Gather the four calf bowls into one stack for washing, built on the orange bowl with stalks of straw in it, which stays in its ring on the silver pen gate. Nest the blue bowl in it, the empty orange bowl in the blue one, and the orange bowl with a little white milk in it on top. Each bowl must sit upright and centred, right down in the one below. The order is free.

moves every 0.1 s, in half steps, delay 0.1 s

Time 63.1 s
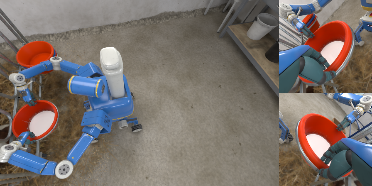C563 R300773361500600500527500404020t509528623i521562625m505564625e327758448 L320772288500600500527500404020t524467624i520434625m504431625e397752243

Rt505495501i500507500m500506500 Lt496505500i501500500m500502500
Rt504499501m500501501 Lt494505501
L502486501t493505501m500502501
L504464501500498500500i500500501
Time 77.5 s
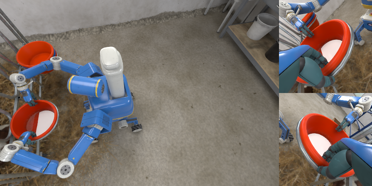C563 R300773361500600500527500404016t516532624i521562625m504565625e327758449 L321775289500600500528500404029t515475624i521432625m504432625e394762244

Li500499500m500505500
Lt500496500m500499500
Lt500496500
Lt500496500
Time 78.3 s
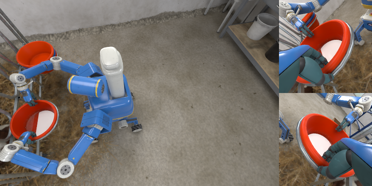C563 R300773361500600500527500404016t516532624i521562625m504565625e327758449 L321775288500600500528500404023t515470624i521431626m504432626e394762244

Lt500494498i500505499m500503499
R501496503
Lt500496499
Li500505499
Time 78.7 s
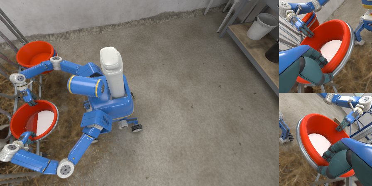C563 R300774361500600500527500404016t516532624i522562625m504565625e327758449 L321775289500600500528500404019t515467624i521433625m504434625e394762244

L500498500t501495499m500503499
R499494502 L500494500
L500492500
R499490502501502498500 L502490501501500498500t500494498i500506498
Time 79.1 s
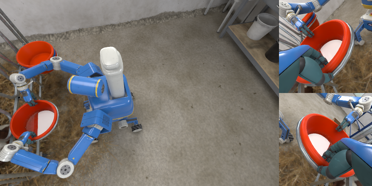C563 R300773361500600500527500404016t516532624i522562625m504565625e327758449 L321775288500600500528500404019t516467624i521433625m504434625e394762244

R501488503 L502486501
R501486503501500498500 L502482501t500492498i500507498m500504499
R501486503501500498500 L503480499501500498500t500491498i499508499
R501486503 L503478499t500490497i499509498m500505499
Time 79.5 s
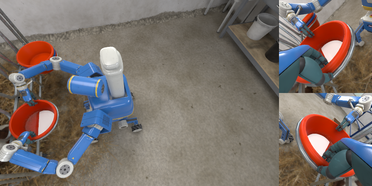C563 R300772361501600500527500404016t516532624i522562625m504565625e327757448 L321773289501600500528500404018t516467624i521433625m504434625e393761244

R502486501501500498500 L500480500501500498500t500490497
L500484500t501489496i500511497m500506498
Lt501488496
Rt502525490 Lt501486496i500512497m500507498
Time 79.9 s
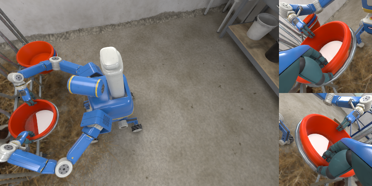C563 R300771361502600500527500404016t517532624i522562625m504564625e326756447 L321770289503600501528500404017t515466624i521433625m504434625e392760245

Lt501485495
Lt501484494i499513496
R501488503 L502488501
R501476503 L502476501t502482493i499514495m500508497
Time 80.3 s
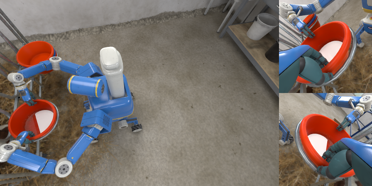C563 R300771361502600500527500404016t516532624i522562625m504564625e326756447 L321770289502600501528500404017t515466624i521434625m504435625e392759245

R501458503 L502458501
R501440503 L503440499t502480493i500515495
R501422503 L503424499e481458512
R501408503 L503410499t502478492i500516495m500509497e479450516
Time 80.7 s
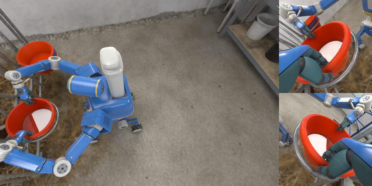C563 R300763361502600500527499404016t516532624i522562625m504565625e326753446 L321762288502600501528500404016t515466624i521434625m504435625e390756246

R501400503 L504400501e475442521
R501400503 L504398501t502477490i500518494m500510496
R504396506 L505396504
R509398510 L510400508t503475489i499519493e487430525
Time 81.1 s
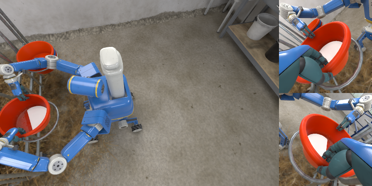C563 R300744361503600500527499404016t516532624i522562625m504565625e325744440 L321744289502600501528501404016t515465624i521434625m504435625e386746249

R520406520 L521408518e497432520
R537416534 L536416530e503446514
R551434548 L550434545e509468505
R559454560 L561454556
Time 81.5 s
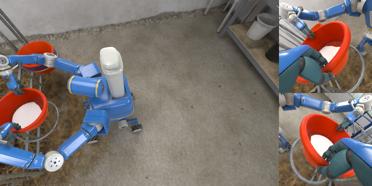C563 R305727366502600500527500404016t516532624i522562625m504564625e327734438 L325727293502600501528501404016t515465624i520434625m504435625e385734253

R559472560 L561472556
R555482554 L556484552
R544488543 L545488542
R535492534e514498533 L535492532
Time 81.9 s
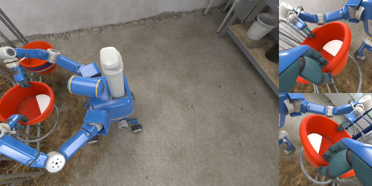C563 R316722376502600500527499404016t516532624i522562625m504564625e330733447 L336722303502600501528500404016t515465624i520434625m504435625e388732252

R523494523 L524492521
R512494513 L516496510
hold
L503498499
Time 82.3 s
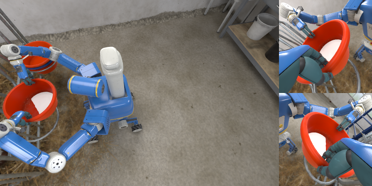C563 R319722380502600500527499404016t516532624i522562625m504564625e332732452 L340721307502600501528501404016t515465624i520434625m504435625e389732251

hold
hold
B501495499
B502488498
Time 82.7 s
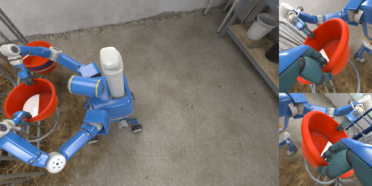C563 R319722380503600500527499404016t516532624i522562625m504564625e332732452 L340721307502600501528501404016t515465624i520434625m504435625e389732251

B503478496
R499500508500502500500 B503469494
B504459492
B505452490
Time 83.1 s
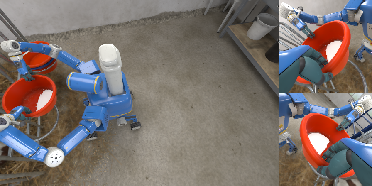C563 R316722390502600500525500403016t516532624i522561625m504564624e330733461 L335722317502600502526501404016t515465624i520434625m504435625e384731259

B506446489
Rt501525490 B507441488
L503498499 B508435487
B508432486
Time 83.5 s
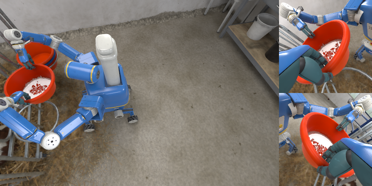C563 R308722416503600500522500402016t516532624i522561625m504564624e325733485 L325721343502600501523501403016t515465624i520434625m504435625e373731282

B508428486
B508427485
Lt502475490m501511496 B508428485
B508428485
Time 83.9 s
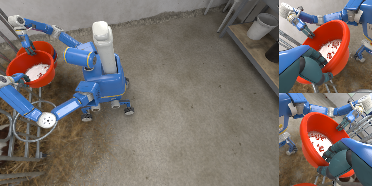C563 R299722450503600500518499402016t516532624i522561625m504564624e319733517 L313721376502600501519500402016t515465624i520434625m504435625e359732312

B508430486
B508436487
B507440488
B506445489
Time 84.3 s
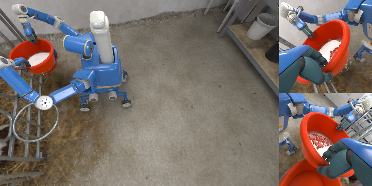C563 R291722482503600500514499401016t516532624i522561625m504564624e314732548 L302722407503600501515500401016t515465624i520434625m504435625e345732342

B505451490
B504459492
B503468493
B502477495
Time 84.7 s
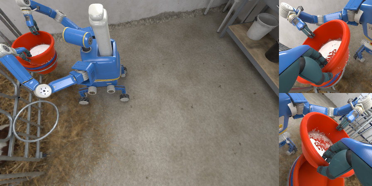C563 R287722504503600499511499401016t516532624i522561625m504564624e312732571 L296721429503600501513500401016t515465624i520434625m504435625e337732364

B502486497
hold
hold
hold
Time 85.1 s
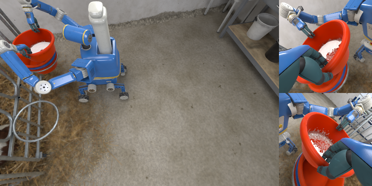C563 R286722510503600499511499401016t516532624i522561625m504564624e311732579 L295721435503600501512500401016t515465624i520434625m504435625e334732371

hold
hold
hold
hold
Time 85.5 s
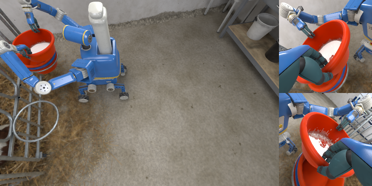C563 R286722509503600500511499401016t516532624i522561625m504564624e311732579 L295721434502600501512501401016t515465624i520434625m504435625e334732371

R502496501500500500500 L502498501500500500500
hold
R502498501
L503496499
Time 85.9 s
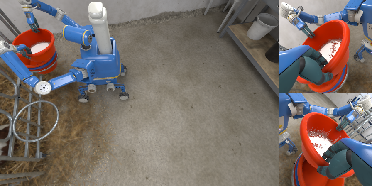C563 R286722509503600499511499401016t516531624i522561625m504564624e311733579 L295722435503600501512501401016t515466624i520434625m504435625e334732371

hold
hold
hold
hold
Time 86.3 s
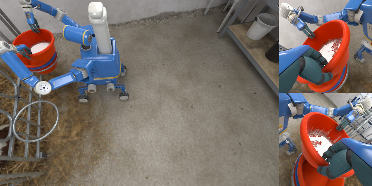C563 R286722509503600499511499401016t516531624i522561625m504564624e311733579 L295722435503600501512501401016t515466624i520434625m504435625e334732371

hold
hold
Rm500491496
hold
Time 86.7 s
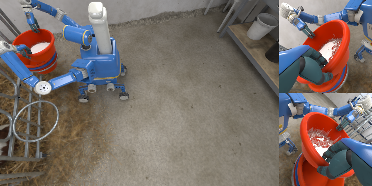C563 R286722509503600499511499401016t516531624i522561625m504564624e311733579 L295722435503600501512501401016t515466624i520434625m504435625e334732371

hold
hold
hold
hold
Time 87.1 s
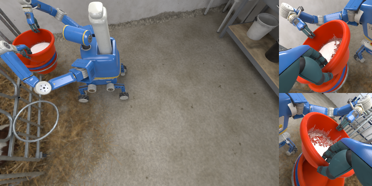C563 R286722509503600499511499401016t516531624i522561625m504564624e311733579 L295722434503600501512501401016t515466624i520434625m504435625e334732371

hold
hold
hold
hold
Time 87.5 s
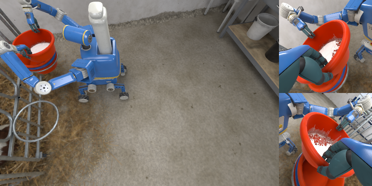C563 R286722509503600499511499401016t516531624i522561625m504564624e311733579 L295722434503600501512501401016t515466624i520434625m504435625e334732371

hold
hold
hold
hold
